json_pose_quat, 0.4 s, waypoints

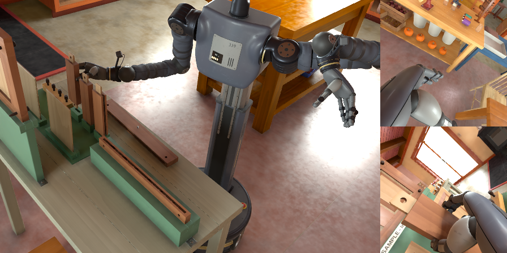R 396 -542 236, 97 -26 -1, -26 -97 3, 53, tips 14 13 124, 24 81 125, 6 81 125, -10 42 56, -22 42 51. L 374 471 515, 84 5 -54, 25 -92 31, 96, tips 15 12 123, 21 -106 124, 4 -106 125, -13 -107 122, -28 -104 102. Base. Camera 1399 510 1194, -69 -33 -65, -51 86 10
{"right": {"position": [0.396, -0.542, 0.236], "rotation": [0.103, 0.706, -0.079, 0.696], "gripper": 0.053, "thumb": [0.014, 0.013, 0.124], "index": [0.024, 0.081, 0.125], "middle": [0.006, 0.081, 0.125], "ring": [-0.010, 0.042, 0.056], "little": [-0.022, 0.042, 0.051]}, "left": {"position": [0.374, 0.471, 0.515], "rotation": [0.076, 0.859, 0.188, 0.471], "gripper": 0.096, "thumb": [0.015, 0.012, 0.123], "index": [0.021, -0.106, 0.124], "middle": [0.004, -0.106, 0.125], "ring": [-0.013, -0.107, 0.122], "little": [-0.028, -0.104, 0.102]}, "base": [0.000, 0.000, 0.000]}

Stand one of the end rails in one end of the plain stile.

{"right": {"position": [0.418, -0.543, 0.322], "rotation": [0.224, 0.731, 0.094, 0.638], "gripper": 0.039, "thumb": [0.019, 0.059, 0.109], "index": [0.022, 0.056, 0.120], "middle": [0.006, 0.058, 0.119], "ring": [-0.011, 0.042, 0.057], "little": [-0.021, 0.041, 0.051]}}
